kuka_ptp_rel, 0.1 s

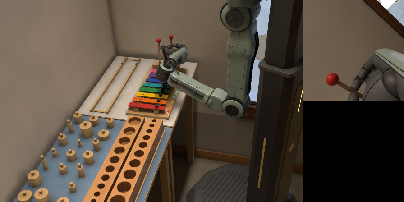R joints -10 -6 115 -79 -81 163, 535 -169 894, 86 -51 -6, -52 -85 -12, 0, tips 22 43 128, 25 65 130, 8 54 76, -13 52 68. Torso joints 524. Base. Camera -510 1148 1814, 54 -59 -60, -77 -63 -8

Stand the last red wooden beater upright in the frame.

PTP_REL {A1 -0.01, A2 -0.12, A3 -0.76, A4 -0.15, A5 0.15, A6 0.89}
